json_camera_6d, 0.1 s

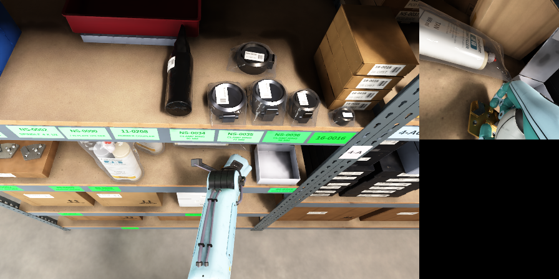R 72 118 908, -4 47 88, 50 -76 42, 18, tips 17 24 106, 17 71 108, 6 44 63, -10 42 56, -22 42 51. Camera 1766, 5 -47 -88
{"arm": {"position": [0.072, 0.118, 0.908], "rotation": [-0.865, -0.460, 0.200, 0.500, -0.756, 0.422], "gripper": 0.018, "thumb": [0.017, 0.024, 0.106], "index": [0.017, 0.071, 0.108], "middle": [0.006, 0.044, 0.063], "ring": [-0.010, 0.042, 0.056], "little": [-0.022, 0.042, 0.051]}}

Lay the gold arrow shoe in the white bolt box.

{"arm": {"position": [0.074, 0.101, 0.881], "rotation": [-0.865, -0.459, 0.202, 0.501, -0.801, 0.328], "gripper": 0.003, "thumb": [0.017, 0.032, 0.104], "index": [0.018, 0.063, 0.105], "middle": [0.006, 0.045, 0.063], "ring": [-0.011, 0.042, 0.056], "little": [-0.021, 0.042, 0.051]}}
